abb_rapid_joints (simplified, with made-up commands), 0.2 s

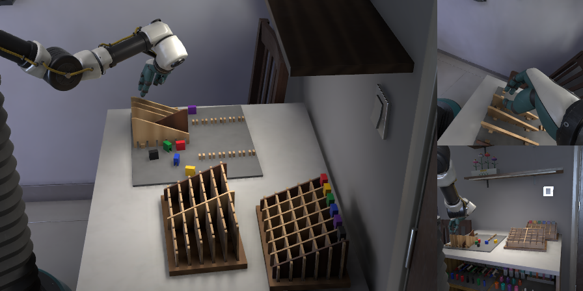R joints 45 4 55 47 -93 -46, 562 -120 128, -31 25 -92, 56 83 4, 16, tips 15 31 124, 24 62 126, 7 63 126, -10 40 66, -22 39 59. Torso joints 442. Base. Camera -383 -1709 1067, 52 67 -53, 79 -62 -1
MoveAbsJ [44.9,3.9,54.6,47.4,-93.2,-45.8], v10, fine, tool0;
g_MoveTo 15.9;
Set_thumb [15.4,31.4,124.3];
Set_index [23.7,62.1,125.5];
Set_middle [6.7,62.7,125.6];
Set_ring [-10.1,40.2,66.1];
Set_little [-21.6,38.6,59.2];
Set_torso [441.9];
Set_base [0.0,0.0,0.0];

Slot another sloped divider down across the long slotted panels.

MoveAbsJ [44.9,3.9,53.8,47.4,-92.6,-46.5], v20, fine, tool0;
g_MoveTo 15.8;
Set_thumb [15.5,30.7,124.3];
Set_index [23.7,62.0,125.5];
Set_middle [6.7,62.5,125.6];
Set_ring [-10.2,40.2,65.6];
Set_little [-21.1,39.0,58.4];
Set_base [0.1,0.1,0.0];
